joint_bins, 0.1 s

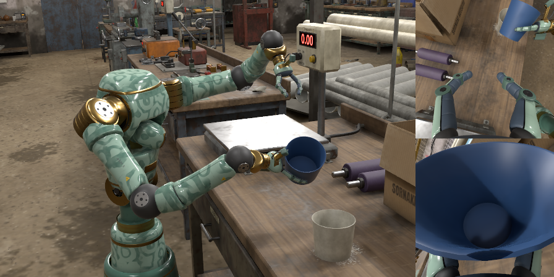R joints 49 16 -30 89 62 -47 113, 549 13 180, 60 76 -24, 44 -57 -69, 82, tips 0 -45 97, 0 49 96. L joints 97 59 -57 101 -88 87 -82, 454 207 316, 50 -33 -80, -56 -83 -1, 31, tips 0 21 97, 0 -21 97. Torso joints 370. Camera 966 -1126 632, -49 82 -30, 86 50 -5

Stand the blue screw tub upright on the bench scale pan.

127 130 123 135 117 126 128 206 128 128 128 128 128 128 129 116 123 120 124 131 135 97 128 128 128 128 128 128 128
